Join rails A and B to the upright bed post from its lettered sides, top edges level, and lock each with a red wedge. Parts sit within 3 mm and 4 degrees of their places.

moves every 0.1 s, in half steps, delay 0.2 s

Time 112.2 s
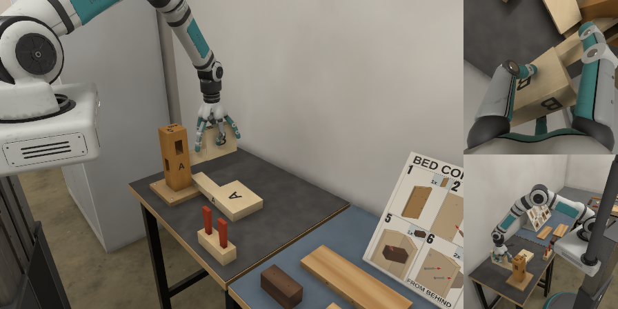C526 R480623530499600501440499580039t500475647i589471645m517524646r485524647l412470645e446486468

R547472537498498500500t500492501i513496492m503504501r496503501l483495490
R543484536498496500500t500497501i513496491r499500501l485496490
R532490530i511496492m499499500l490497492
R517494514500498500500i509497493l495498495
Rl497499497
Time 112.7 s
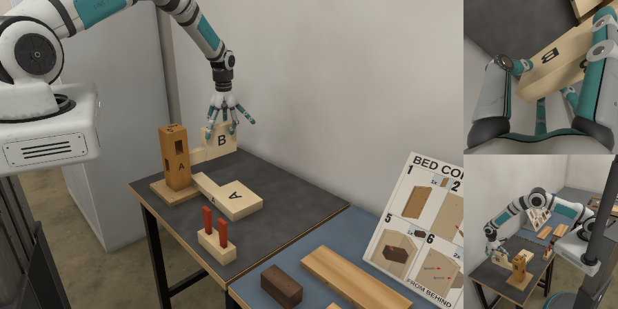C526 R491617539500600500438500578055t500465647i606466635m521529647r480529647l391465633e449491468

Rl498499498
hold
Rt500502500r501498500l496499496
Rt500506500m498497501r503495500
R497498495l496499496
Rt500506500m497497501r503495500
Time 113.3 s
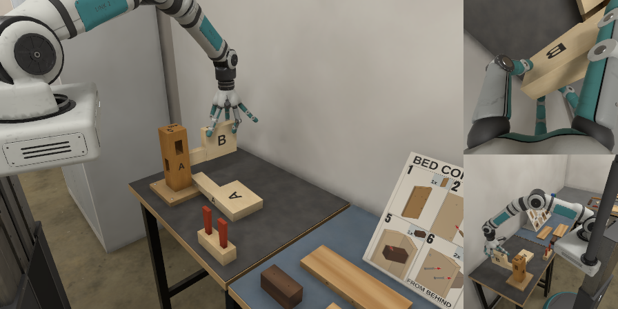C526 R493616541500600500437500578053t500466647i612463630m521528646r480528647l391464633e450494469

Rt500506500m496495500r503495500
Rt500506500m496495500r503495500
Rt500501500m496495500r504495500
Rm496495499r500499499
Rt500504499m499498499r502497499
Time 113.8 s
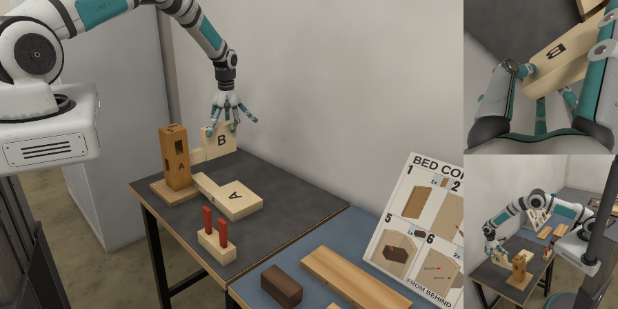C526 R493616540500600500437500578038t500474647i612463630m516523647r484522647l391465632e450494469

Rt500516493i499501501m494491495r507490494l498499498
Rt500527485i496501504m489483489r513481488l501500501
Rt500533478i494502506m484476483r516475482l504501503
Rt500531479i494502505m486476484l506502504
Ri494502505r513475483l506502505
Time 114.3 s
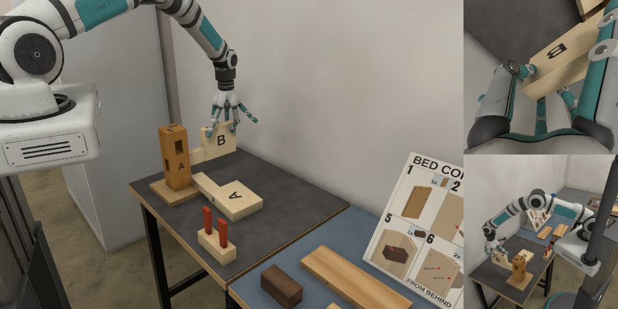C526 R493616540500600500437500578033t500476647i611464631m513521647r487521647l391465633e450494469

R497494495i494502505m489476485l506502504
R488494489r512474484l506502504
R477494483i498501502r511474484l503501502
R465492474
R456492466
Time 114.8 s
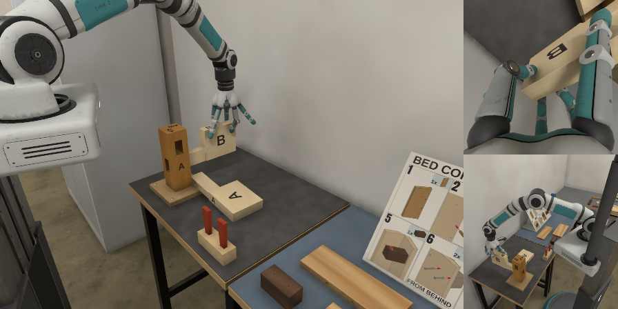C526 R491616539500600500437500578031t500477646i601467639m511520646r489520646l403468642e449491468

R449494460m490476485r510474484
R451494460
R460494467m491475485r510473484l497499498
R469496475
R478496481
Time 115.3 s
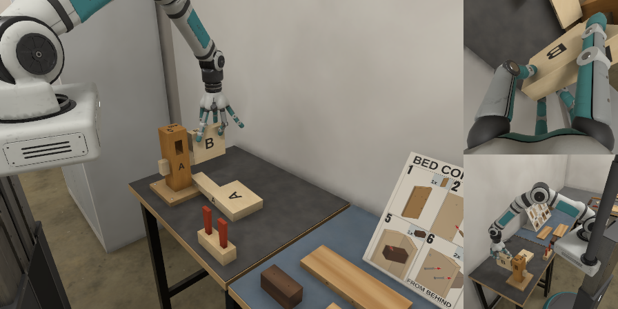C526 R481616531500600500437500578031t500477646i598468641m511520646r488520646l403468642e445482466

R485496486
R492496492m492475485r509473484
R492496492
hold
Rm494475486r509473484
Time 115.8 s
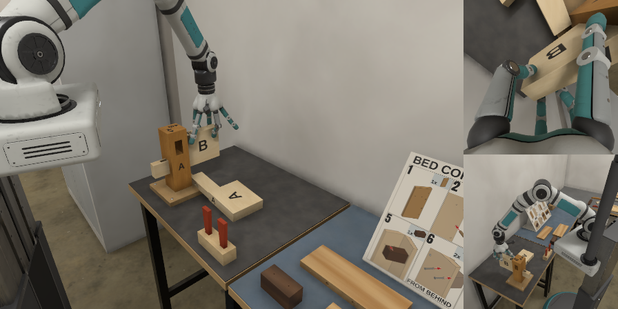C526 R476616528500600500437500578030t500476646i598468641m511520646r488519646l402468641e443478465

Rt500525486m492483490r510481489
R495496495t500509496i501500500m498493497r503493497l499500500
R499496496t500499500m501500500r500501500
Rm501500500
R498494498500502500500m501500500r499500500
R505478503t500500499i499500501m501500499r499500499l501500501
R516458510t500498499i500500501m502502499r498502499l500500501
